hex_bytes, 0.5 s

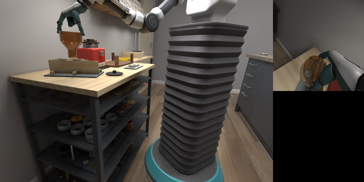R -324 -48 742, -7 100 0, -100 -7 5, 96, tips 14 -12 123, 24 105 124, 6 103 126, -10 43 56, -22 42 51. Base. Camera 1025, 1 32 95, 100 -2 0

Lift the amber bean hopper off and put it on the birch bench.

AAA75EC218057FC8AC1B080C7F07FE800800800800800800800800800800800800800800800
